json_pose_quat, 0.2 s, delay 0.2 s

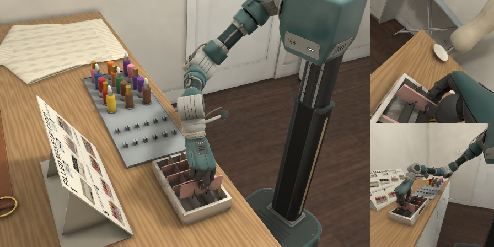R 575 78 95, 10 -2 -99, 30 95 2, 0, tips 15 41 124, 23 54 125, 6 55 125, -10 42 56, -22 42 51. Base. Camera 1141 661 913, -52 -61 -60, -77 64 2
{"arm": {"position": [0.575, 0.078, 0.095], "rotation": [0.053, 0.150, 0.987, 0.000], "gripper": 0.000, "thumb": [0.015, 0.041, 0.124], "index": [0.023, 0.054, 0.125], "middle": [0.006, 0.055, 0.125], "ring": [-0.010, 0.042, 0.056], "little": [-0.022, 0.042, 0.051]}, "base": [0.000, 0.000, 0.000]}

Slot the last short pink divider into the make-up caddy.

{"arm": {"position": [0.576, 0.077, 0.091], "rotation": [0.053, 0.114, 0.992, 0.002], "thumb": [0.016, 0.050, 0.121], "index": [0.023, 0.050, 0.124], "middle": [0.006, 0.050, 0.123], "ring": [-0.010, 0.043, 0.056], "little": [-0.021, 0.041, 0.051]}}
